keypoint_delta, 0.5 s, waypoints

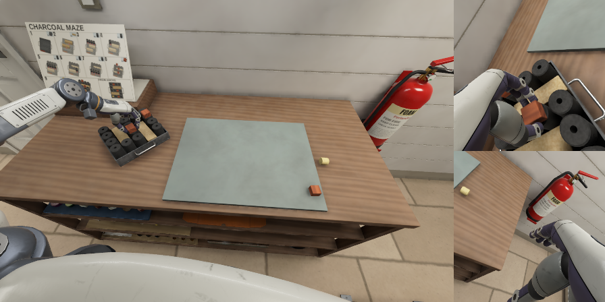R 569 338 121, 0 100 0, 21 0 98, 96, tips 15 -12 123, 21 106 124, 4 106 125, -13 107 122, -28 104 102. L -384 507 517, 0 100 0, -74 0 -67, 29, tips 15 -23 125, 24 -66 126, 7 -67 125, -10 -44 55, -22 -42 50. Base. Head 12 52. Camera 600, 0 79 61, 100 0 0

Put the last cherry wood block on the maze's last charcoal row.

R500500500 L550473483477500481523500519t500514500i500483500m500483500r500502506l501502508 B500500500
